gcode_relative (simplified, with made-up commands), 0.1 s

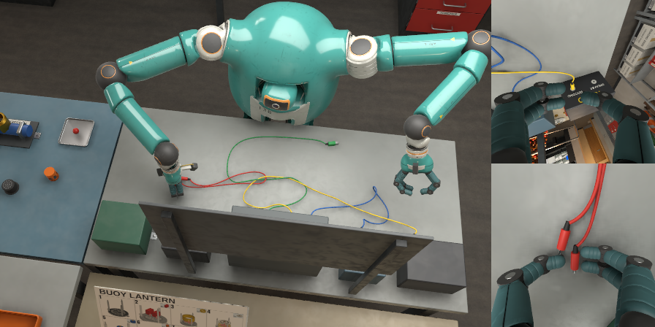R 398 -320 1, -3 -2 -100, 94 34 -3, 20, tips 0 -19 129, 12 18 130, -12 18 131. L 393 449 140, 48 25 -84, 13 93 34, 20, tips 0 19 130, 12 -18 131, -12 -18 131. Base. Camera 1007 9 1469, -44 -6 -90, -13 99 -1

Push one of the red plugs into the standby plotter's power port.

T2 G91 G1 X0.0 Y0.0 Z0.0 A0.0 B0.0 C0.0 S20.6
